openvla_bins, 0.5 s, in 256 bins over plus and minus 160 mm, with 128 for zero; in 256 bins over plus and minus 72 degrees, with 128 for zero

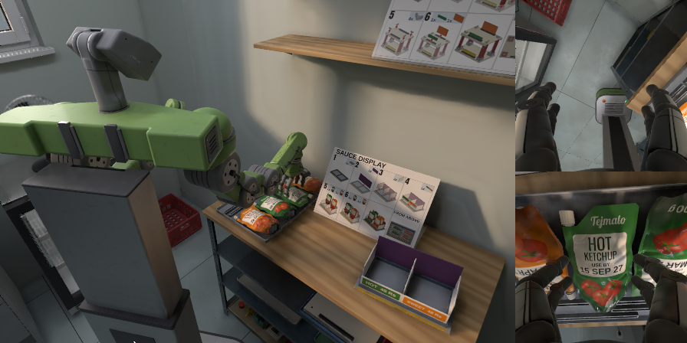R 161 78 1478, 0 81 58, -70 41 -58, 93, tips 18 -55 147, 18 55 146, -18 55 146, -18 -54 147. L -343 -58 1494, 5 84 54, 97 8 -21, 126, tips 18 74 147, 18 -74 147, -18 -74 147, -18 74 147. Base. Camera 931, -5 -84 -54

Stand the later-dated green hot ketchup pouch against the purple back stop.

129 148 140 128 128 128 190 128 128 128 128 128 128 128 128 128 128 128 128 128 128 128 128 128 128 255 128 128 128 128 128 128 128 128 128 128 128 128 128 128 128
